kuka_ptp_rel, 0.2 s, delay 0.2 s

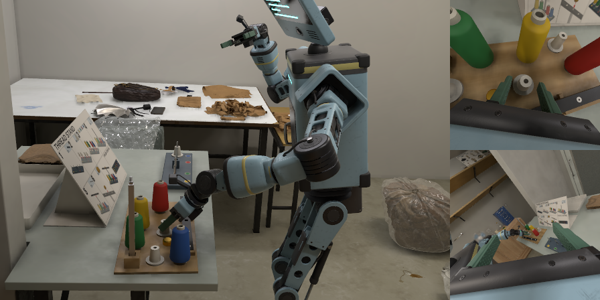R joints 34 59 31 125 -58 73 13, 325 -305 510, 48 87 -13, 77 -49 -41, 110. L joints 48 79 -65 103 -118 28 19, 472 442 47, 62 -18 -76, -28 -96 0, 52. Torso joints 512. Base. Camera 267 1682 724, 3 -94 -33, -100 -5 5

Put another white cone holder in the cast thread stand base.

R: PTP_REL {A1 -0.02, A2 -0.01, A3 0.06, A4 0.02, A5 0.02, A6 0.03, A7 0.02}
L: PTP_REL {A1 3.24, A2 0.05, A3 -3.85, A4 -0.26, A5 -0.19, A6 -0.74, A7 0.88}
